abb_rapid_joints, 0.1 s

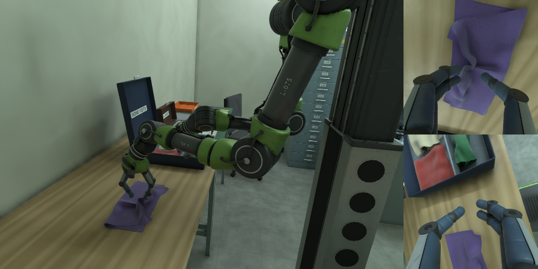R joints -26 -13 112 -51 -68 -141, 451 -200 947, 16 -41 -90, -95 20 -26, 20, tips 0 -19 145, 12 18 146, -12 18 147. L joints -23 10 83 -20 -63 -144, 547 50 878, -7 -2 -100, 99 14 -7, 34, tips 0 26 145, 12 -25 147, -12 -25 146. Torso joints 745. Base. Camera 219 775 1356, 15 -94 -31, -98 -17 5
T_ROB_R: MoveAbsJ [-25.6,-13.1,112.1,-50.8,-67.7,-141.4], vmax, fine, tool0;
T_ROB_R: g_MoveTo 20.3;
T_ROB_R: Set_thumb [0.0,-19.4,145.3];
T_ROB_R: Set_index [11.5,18.2,146.4];
T_ROB_R: Set_middle [-11.5,17.8,146.9];
T_ROB_L: MoveAbsJ [-23.2,10.0,83.4,-19.8,-62.5,-143.8], vmax, fine, tool0;
T_ROB_L: g_MoveTo 34.5;
T_ROB_L: Set_thumb [0.0,26.3,145.2];
T_ROB_L: Set_index [11.5,-25.4,146.5];
T_ROB_L: Set_middle [-11.5,-25.0,146.4];
Set_torso [744.6];
Set_base [0.0,0.0,0.0];

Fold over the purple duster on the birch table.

T_ROB_R: g_MoveTo 20.6;
T_ROB_R: Set_thumb [0.0,-19.4,145.4];
T_ROB_R: Set_index [11.5,18.4,146.5];
T_ROB_R: Set_middle [-11.5,17.7,147.0];
T_ROB_L: MoveAbsJ [-23.1,9.8,84.0,-19.9,-62.8,-143.8], vmax, fine, tool0;
T_ROB_L: g_MoveTo 34.3;
T_ROB_L: Set_index [11.5,-25.3,146.6];
T_ROB_L: Set_middle [-11.5,-24.9,146.5];
Set_base [0.0,-0.2,0.0];
